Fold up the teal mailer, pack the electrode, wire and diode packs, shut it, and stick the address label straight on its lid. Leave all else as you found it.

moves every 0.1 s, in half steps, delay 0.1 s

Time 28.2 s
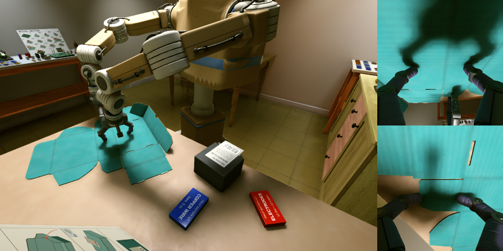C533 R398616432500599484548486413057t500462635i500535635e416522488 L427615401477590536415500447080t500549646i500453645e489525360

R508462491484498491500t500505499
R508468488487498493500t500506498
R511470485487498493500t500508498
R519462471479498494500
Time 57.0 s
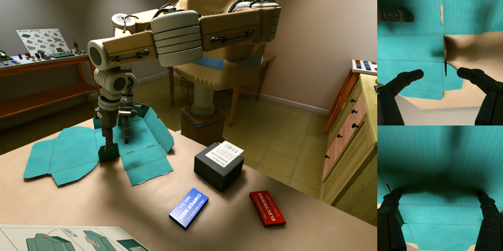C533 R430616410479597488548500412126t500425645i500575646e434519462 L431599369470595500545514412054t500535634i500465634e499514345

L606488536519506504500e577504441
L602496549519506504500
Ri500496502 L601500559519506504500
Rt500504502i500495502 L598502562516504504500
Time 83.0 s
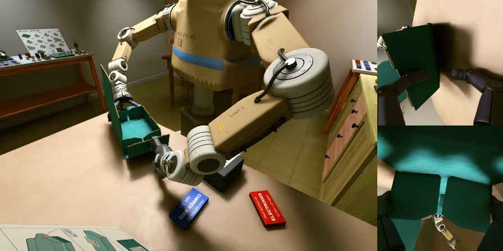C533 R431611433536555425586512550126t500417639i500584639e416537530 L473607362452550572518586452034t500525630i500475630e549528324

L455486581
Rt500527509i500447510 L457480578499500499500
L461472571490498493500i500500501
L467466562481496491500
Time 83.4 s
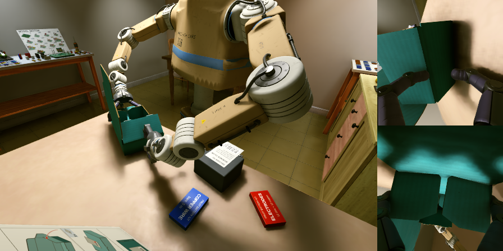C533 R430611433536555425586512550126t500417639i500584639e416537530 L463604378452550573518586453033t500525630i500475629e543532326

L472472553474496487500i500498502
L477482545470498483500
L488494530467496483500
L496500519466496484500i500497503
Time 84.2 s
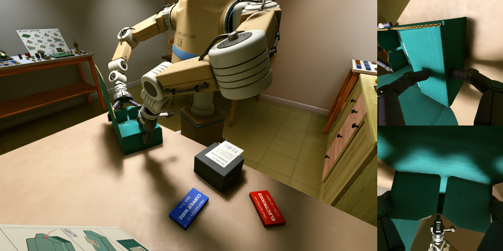C533 R430611434537555425585512551126t500417639i500584639e416536530 L458601389462582542536555425035t500526630i500475631e525522328

L507514507463494484500t500495498
L509516503461494486500
L510516501461494486500t500497499
L510518501463492487500
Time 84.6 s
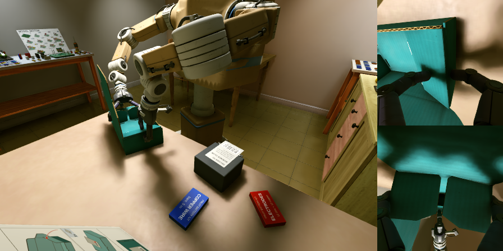C533 R431611434537555426585512551126t500417639i500584638e416536530 L459604389471595514544526414028t500523629i500478628e509516336

L511522500470492488500
L513526498474494490500
L515532495480496492500
L515534495484498496500t500498500i500503500
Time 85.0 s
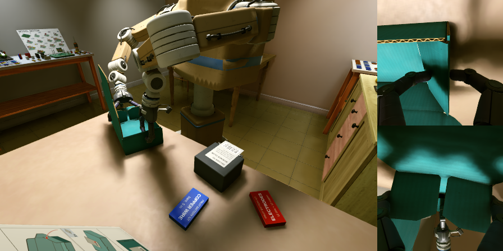C533 R431611433537555425585512551126t500417639i500584638e416536530 L460608389477597495549507413027t500522628i500479628e495516349

L511522497491498497500
hold
hold
hold
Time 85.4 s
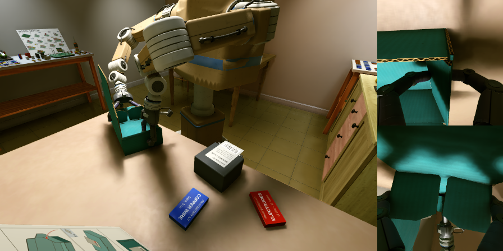C533 R431611433537555425585512551126t500417639i500584639e416537530 L461612388479597488550500414026t500521628i500478629e492518354

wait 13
Rt500527509i500446510
hold
Rt500520508i500459511
Rt500506503i500487506
Rt500499499i500501499
Rt500497498i500503498
Rt500497497i500504498
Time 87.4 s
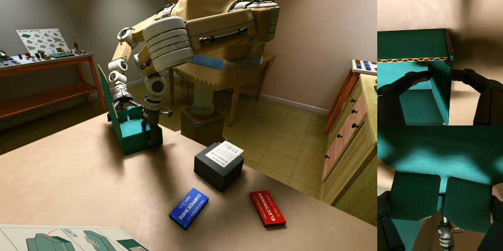C533 R431611433537555425585512551126t500415638i500587637e416537530 L461612388479597488550500414025t500521628i500479629e492518354

hold
Lt500498500i500504500
Rt500499499 Li500505500
R500496506t500499500 Lt500497499i500506499
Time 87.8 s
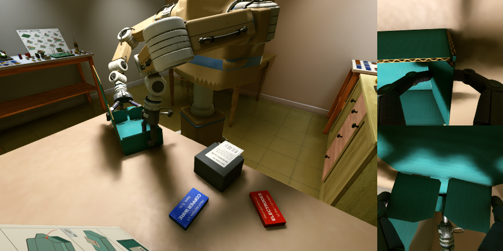C533 R430611433536555425586512550126t500412635i500590636e416537530 L462612388479597488550500414024t500521629i500480629e492518354

R483490539504500498500 Lt500496499i500507498
R464482576510500498500t500497499i500501500 Lt500495499i500508498
R463474595521500495500t500496498i500502499 Lt500494498i500508497
R473470593530500495500t500496497i500503498e494436538 Lt500494498i500509497
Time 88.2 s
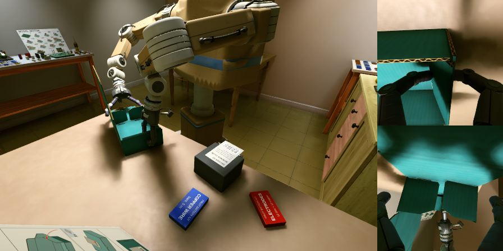C533 R425609444536559428586509550126t500410635i500591636e416533536 L462612388479597488550500414022t500520629i500481629e492518354

R478470576533500503500t500497498 Lt500493498i500511496
R481472556534500513500t500498499i500502499 Li500512495
R479474546535500519500
R479474546535500519500 Lt500494498i500512494
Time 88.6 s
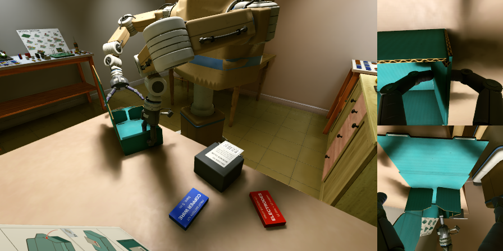C533 R420604459534573441586501550126t500406632i500593634e415520543 L462612388479597488550500414018t500517628i500483630e492518353

R477474547535498519500
R479476543532498519500
R490484526522498512500 Lt500494498i500511494
R499492507
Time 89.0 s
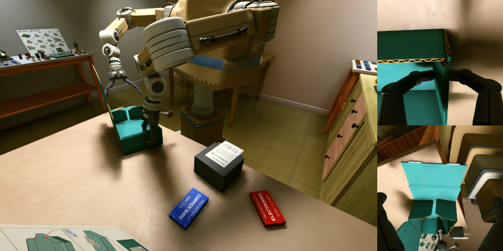C533 R415600470522590461586501550126t500406632i500594634e414512544 L462613388479597488550500414015t500516628i500485630e492519353

hold
hold
R503498500
Rt500502501i500498501 Lt500494499i500512494
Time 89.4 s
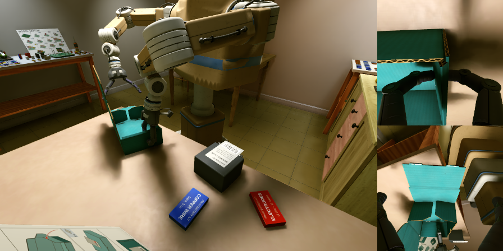C533 R414600470522591464586500551126t500406632i500594634e414511543 L462613388480597488550500414013t500515628i500485629e492519353

Rt500507506i500492505
Rt500514511i500486510
Rt500517511i500483511
Rt500513508 Lt500495499i500512493
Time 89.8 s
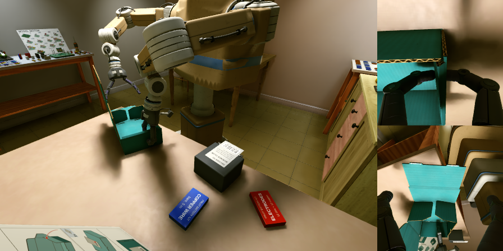C533 R414600470522591464586500551126t500416641i500585640e414511543 L462613388479597488550500414011t500513628i500486630e492519353

Ri500492505
Ri500496502
Lt500495498i500513492
hold
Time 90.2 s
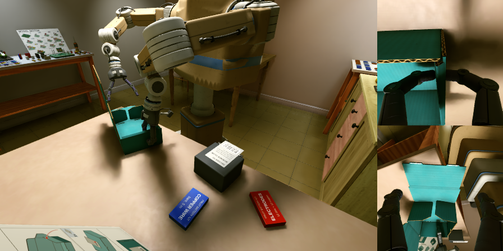C533 R414600470522591464586500551126t500426646i500575646e414511543 L462613388479597488550500414009t500513628i500487630e492519353

R515484484497508497500t500512500i500488500 Lt500490496i500519487
R533464456495522490500 Lt500486492i500525480
R547448438492530485500t500510499i500489499
R550444432491532483500t500506499i500490499 Lt500486493i500526479
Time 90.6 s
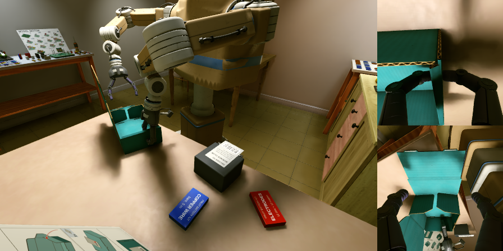C533 R418595464522589459591497542109t500437647i500563647e414511543 L462613388480597488550500414004t500510627i500489629e492519354

R541454445498548476500t500506500i500489500e492492485
R520476472510570463500t500506500i500488500 Lt500485492i500527477e497494503
R508492494520586453500t500506500i500487499 Li500528476
R503496500522592450500t500507500i500488495
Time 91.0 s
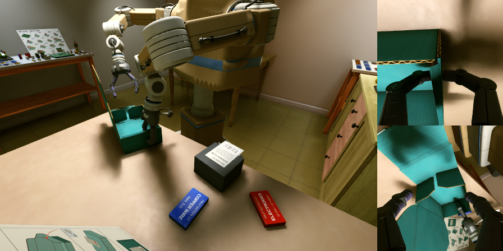C533 R425588455522585453597476501089t500444646i500550647e413509540 L462612388479597488550500414004t500509628i500489630e492518354

R511500480515580454500t500507500i500487489
R526502443503556465500t500508500i500487486
R537504414495538473500t500508496i500489489
R541504404491532478500t500509493i500490494
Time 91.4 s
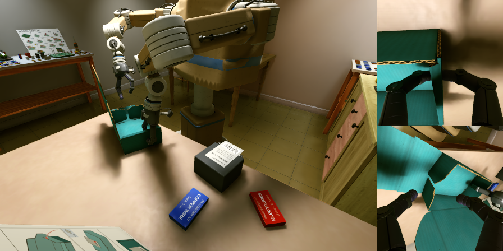C533 R428589447522583448574451454062t500454646i500532634e412512537 L462613388479597488550500414004t500509628i500489631e492518354

R541504407489532479500t500508490i500491498
R541504410491532480500t500512487i500494499
R539504405492526482500t500510491e498532427
R536502400493518488500t500508495e501522411
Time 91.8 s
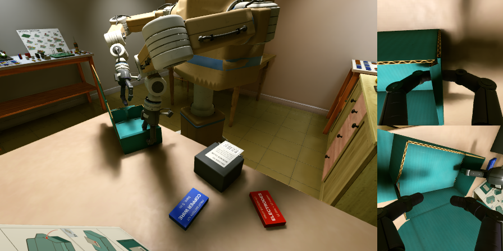C533 R436590427522576439553438442039t500467633i500523630e410520524 L462613388479597488550500414004t500509628i500489631e492518354

R535502396496510493500t500506498i500499500 L504498498501500501500t500486492i500528474
R533502394t500505499 L504498498503500503500
R532502390t500505500 L503496500506500503500
R530500391 L501496501507500504500
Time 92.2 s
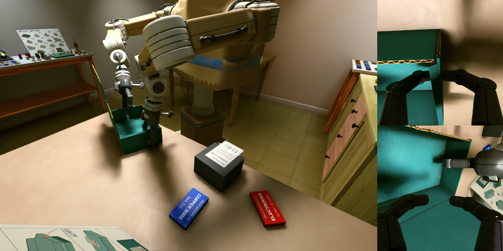C533 R443591405522573436546434441030t500475630i500522630e411525504 L462613388479597489550502414004t500509628i500489631e492518353

R529500401 L501498501507500504500
R530500416 L503498500507500504500
R532500428e539498427 L503496500507500504500
R532500434
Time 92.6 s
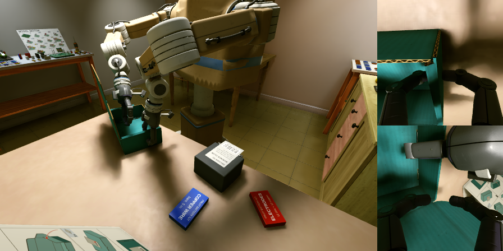C533 R449592384522573436546434441028t500478630i500522630e419526483 L462613388476597494550507414004t500509628i500489631e495518350

R524498451
R512498478
hold
Lt500487494i500528473
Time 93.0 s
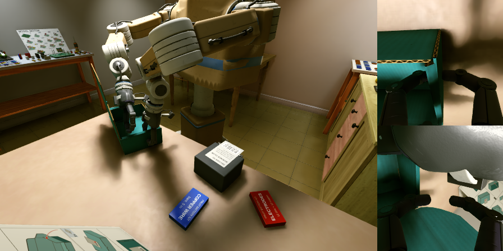C533 R453592375522573436546434441028t500478630i500522630e425526473 L462613388475597495550508414004t500509628i500489631e496518348

hold
hold
hold
R500496506
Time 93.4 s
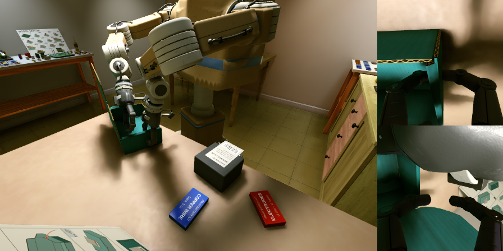C533 R452592376522573436547434441028t500478630i500522630e425526473 L462613388476597495550508414004t500509628i500489631e496518348

R499496507
hold
hold
hold
R503510500500498500500 Li500528472
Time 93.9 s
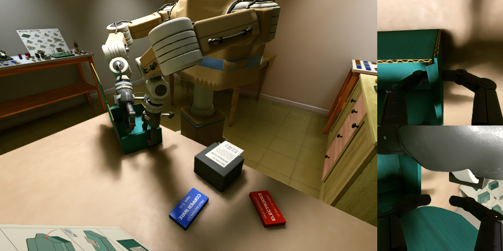C533 R452592376522573436547434441028t500478630i500522630e425526474 L462613388476597495550508414004t500509628i500489631e496518348

R501520499499496501500
R499520501499496501500
R499516504500498500500
R499516507t500498501 L502496504
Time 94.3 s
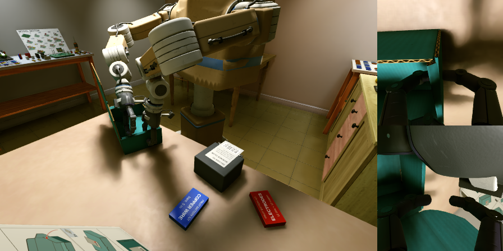C533 R452595376523573436548434442026t500479629i500522630e426528473 L462613388476597495550508414004t500509628i500489631e496518348

R499518507
R499522507t500494503 L502500504
R500524508t500492505 L500506503
R499526510t500489507 L500510503
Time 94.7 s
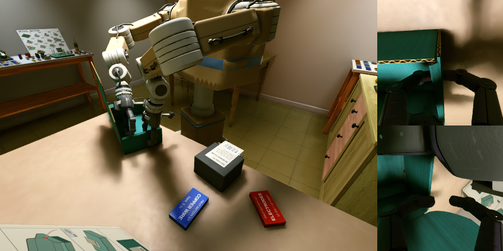C533 R451597376523573436548434442021t500484625i500522630e426529474 L462613388475597495550508414004t500510629i500489630e496519348

R500528508t500486510 L501514501
R502528507t500483511
Rt500480513 Lt500484489i500526480
Rt500477514
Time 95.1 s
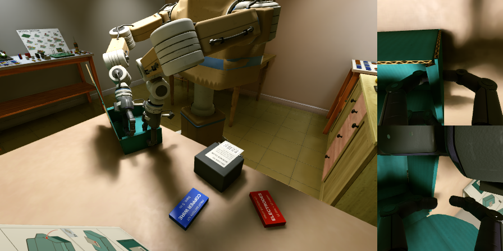C533 R451599377523573436548434442017t500488621i500522630e426530474 L462613388475597495550509414004t500510628i500489629e496519348

Rt500475515
Rt500472515
Rt500469516 Lt500485491i500527479
R503528506t500469516 L503510503
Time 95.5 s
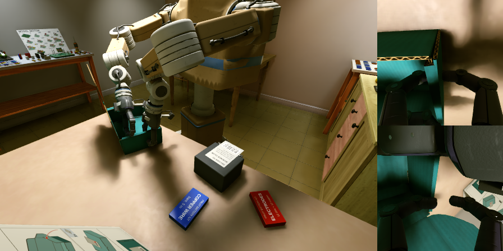C533 R451599377523573436548434442018t500487622i500522630e426530474 L462614388475597495550509414005t500510627i500488630e497519348

R502532507t500468515
Rt500467515
Rt500466515
Rt500466515
